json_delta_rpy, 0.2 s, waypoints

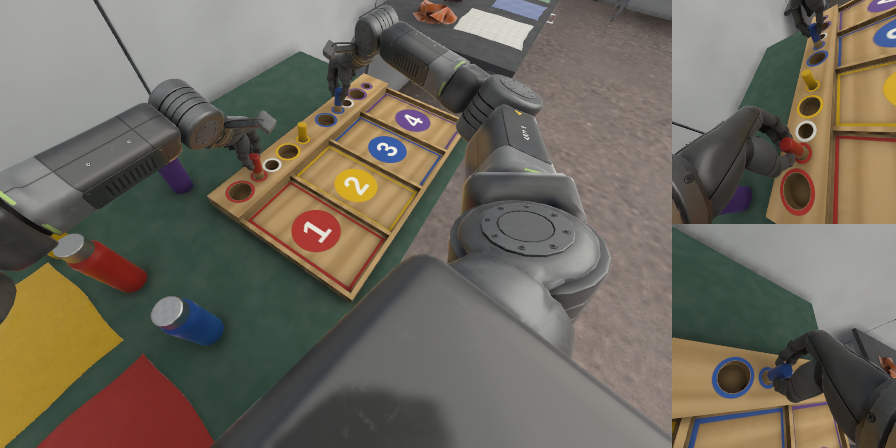R 583 -559 888, 1 -1 -100, 97 -22 2, 16, tips 15 31 124, 24 62 125, 6 62 125, -10 43 56, -22 42 51. L 516 -222 889, -2 -7 -100, -73 68 -3, 12, tips 15 -32 124, 24 -63 126, 6 -55 124, -10 -43 56, -22 -42 51. Base. Head -43 54. Camera 88 -53 1315, 35 -39 -85, -68 -73 6

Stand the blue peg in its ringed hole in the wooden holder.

{"right": {"position": {"x": -0.5, "y": 0.5, "z": -9.1}, "grip": 0.01, "thumb": {"thumb_x": 1.5, "thumb_y": 16.1, "thumb_z": -5.0}, "index": {"index_x": -2.1, "index_y": -8.5, "index_z": -2.8}, "middle": {"middle_x": -0.3, "middle_y": -8.6, "middle_z": -3.8}, "ring": {"ring_x": -0.3, "ring_y": -0.6, "ring_z": 0.5}, "little": {"little_x": 0.4, "little_y": 0.0, "little_z": 0.1}}, "left": {"position": {"x": -0.4, "y": 0.3, "z": -8.8}, "grip": 0.00, "thumb": {"thumb_x": 3.4, "thumb_y": -14.7, "thumb_z": -4.7}, "index": {"index_x": -2.1, "index_y": 13.5, "index_z": -4.2}, "middle": {"middle_x": 0.0, "middle_y": -0.1, "middle_z": 0.0}, "ring": {"ring_x": -0.1, "ring_y": -0.2, "ring_z": -0.1}, "little": {"little_x": 0.5, "little_y": 0.5, "little_z": 0.3}}}
